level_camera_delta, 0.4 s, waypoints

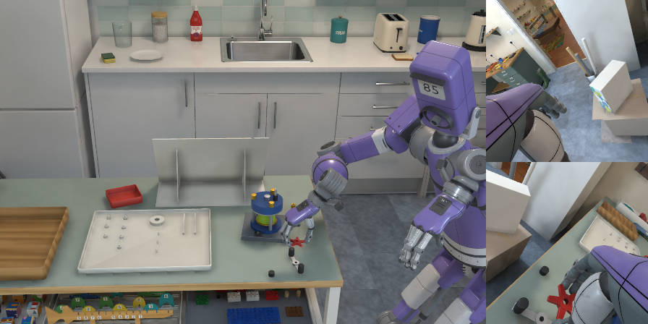R 189 1075 1507, 0 100 0, -98 0 -19, 42, tips 15 17 124, 23 73 125, 6 75 125, -11 43 56. L 413 773 1051, 0 100 0, 83 0 56, 96, tips 15 12 123, 21 -106 124, 4 -106 125, -13 -107 122. Base. Camera 1169, 1 47 88, 100 -2 0

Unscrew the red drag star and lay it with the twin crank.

R500530499500502500486t500512498i500494499m499494499r500500500 L500499500500500500500 B500500500
